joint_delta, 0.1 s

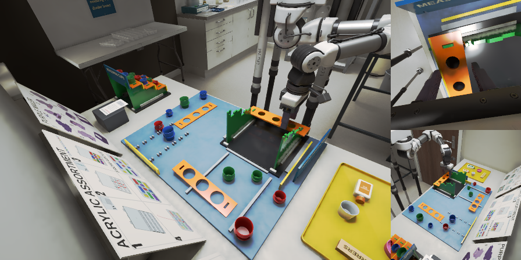R joints -94 97 89 138 -95 -85 53, 536 138 96, 1 0 -100, 99 -12 0, 61. Torso joints 671. Base. Camera 1145 234 554, -56 -51 -66, -61 79 -9

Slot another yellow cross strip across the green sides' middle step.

R570513481440469492489463 B500500500
